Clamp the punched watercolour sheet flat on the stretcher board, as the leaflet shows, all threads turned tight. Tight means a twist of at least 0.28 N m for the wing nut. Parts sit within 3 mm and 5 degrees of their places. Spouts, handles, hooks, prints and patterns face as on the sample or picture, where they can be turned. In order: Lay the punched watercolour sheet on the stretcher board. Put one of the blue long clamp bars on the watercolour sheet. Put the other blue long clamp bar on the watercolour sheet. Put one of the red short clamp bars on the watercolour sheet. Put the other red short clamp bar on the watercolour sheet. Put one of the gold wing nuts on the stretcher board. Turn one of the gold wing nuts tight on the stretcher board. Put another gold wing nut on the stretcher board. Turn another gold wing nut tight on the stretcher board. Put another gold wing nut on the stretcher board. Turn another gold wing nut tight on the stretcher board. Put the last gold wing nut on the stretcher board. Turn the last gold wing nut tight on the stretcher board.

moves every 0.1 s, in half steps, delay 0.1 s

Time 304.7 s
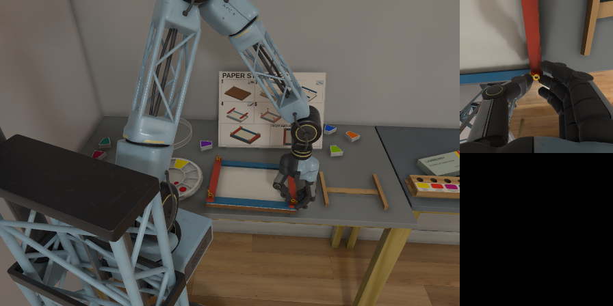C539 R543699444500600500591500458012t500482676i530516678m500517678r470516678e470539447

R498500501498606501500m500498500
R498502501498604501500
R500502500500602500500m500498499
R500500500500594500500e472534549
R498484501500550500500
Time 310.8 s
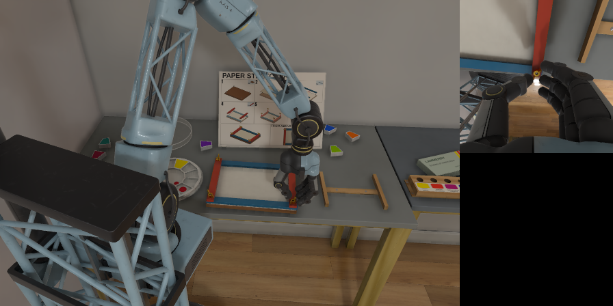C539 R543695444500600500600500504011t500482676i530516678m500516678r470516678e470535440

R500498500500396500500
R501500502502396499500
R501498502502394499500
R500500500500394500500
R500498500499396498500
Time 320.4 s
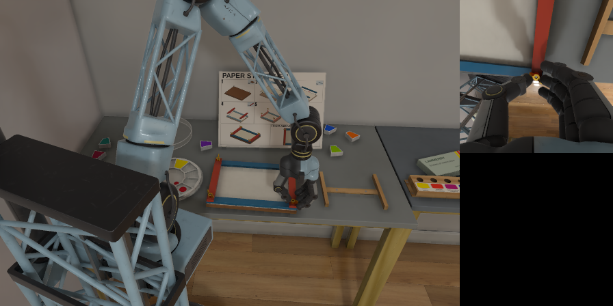C539 R544699444500600500600500495014t500481676i530516678m500518679r470516678e472538445

Rm500496498
Rm500495498
Rt500503499
hold
R500502500500512500500
R500502500500536500500m500494498
R500500500500556500500e484516532
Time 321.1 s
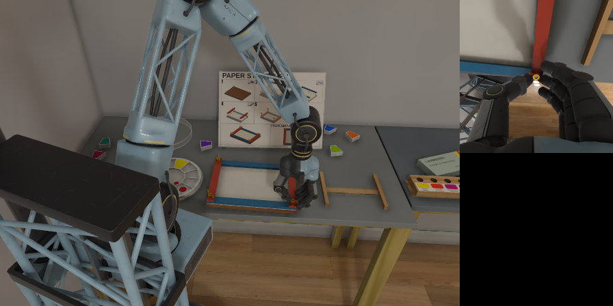C539 R544699444500600500600500493013t500481676i530516678m500517678r470516678e472538445

R500500500500564500500
R500500500500566500500t500503498
R500500500498566501500t500504498m500493497
R498502501498566501500
R498500501500564500500
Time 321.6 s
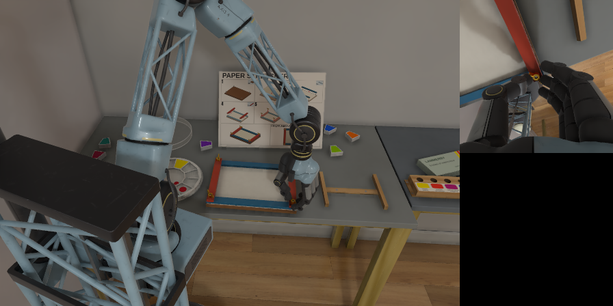C539 R544699444500600500583500444014t500480676i530516678m500517679r470516678e468542453

R500500500500552500500m500492497e483518528
R500500500500530500500t500505498m500491497
hold
hold
Rm500490497
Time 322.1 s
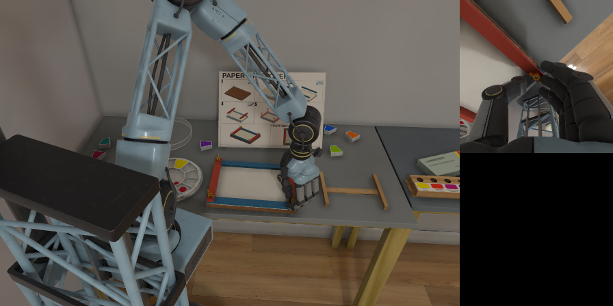C539 R543699444500600500558500419014t500481676i530516678m500518678r470516678e465545458

hold
R500500500500510500500t500506498m500490497
R500500500501538502500m500490497
R500500500501560502500m500489497
R500500500500548500500e486520531
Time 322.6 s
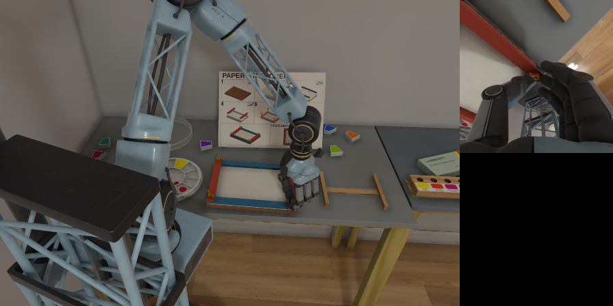C539 R543699444500600500545500411014t500480676i530516678m500518679r470516678e463547460

Rt500507498m500488496
hold
Rm500487495
R500500500500500500500t500508498m500487495
R500500500500468500500m500487495
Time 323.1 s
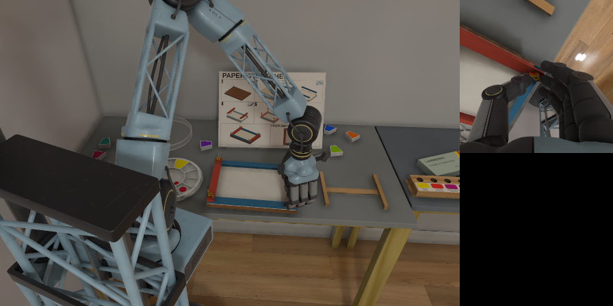C539 R543699444501600500533500406014t500480676i530516678m500518679r470516678e462548462

R500500500500430500500
R499486498500424500500t500507497m500487495
R499468498500442500500t500506498
R497466500500468500500t500504498m500493497
R500482500500486500500t500497501m500498499
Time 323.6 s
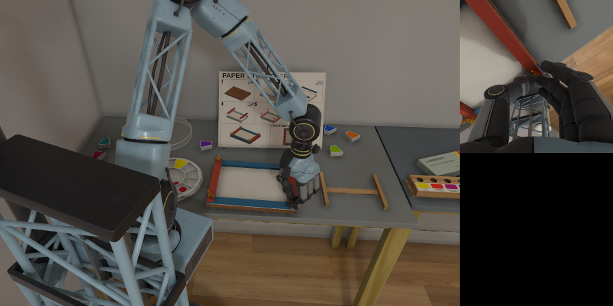C539 R543696444500600500572500430000t500487674i530516678m500509675r470516678e464542454

Rt500495501m500506502
Rt500495502m500508503
hold
R500492500t500495501i500503500m500508502r500504500
R500480500t500492500i500507500m500509501r500507500
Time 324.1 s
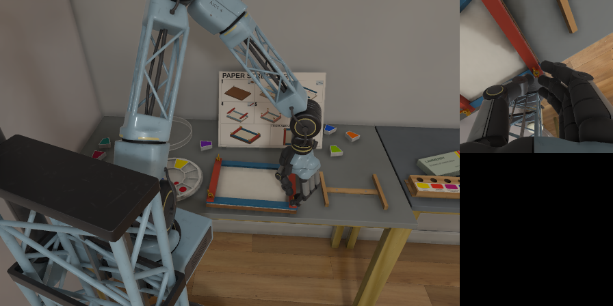C539 R543694444500600500576500435008t500483676i530516678m500514677r470516678e463540452

R499462498t500489500i500510500m500511500r500510500e473488488
R499450498t500488500i500512500m500512500r500511500
R493434498t500487500i500512500m500512500r500512500
R490424493t500487500i500512500m500512500r500512500
R484424489t500487500i500512500m500512500r500512500
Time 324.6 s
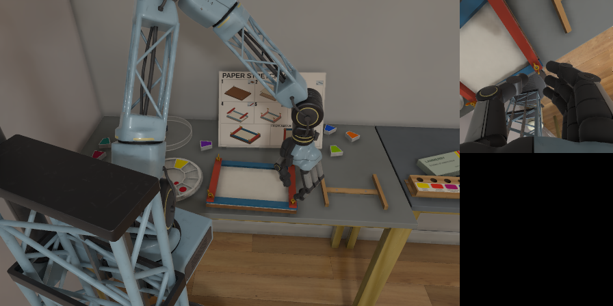C539 R543684444501600500576500435035t500470676i530528678m500528678r470528678e457536447

R482436489t500487500i500512500m500512500r500512500
R483452490t500488500i500512500m500512500r500512500
R487466492500500503500t500488500i500512500m500512500r500512500
R494480495
hold
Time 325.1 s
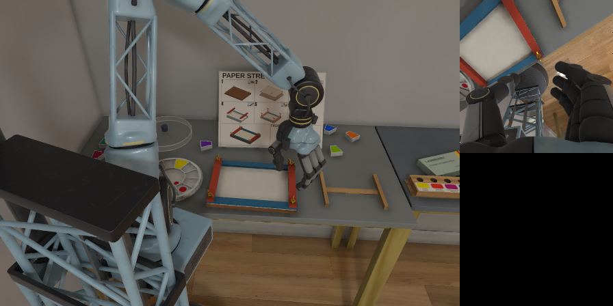C539 R539668441501600501576500435069t500453676i530546678m500546678r470545678e447529434

hold
hold
R500500500
hold
hold
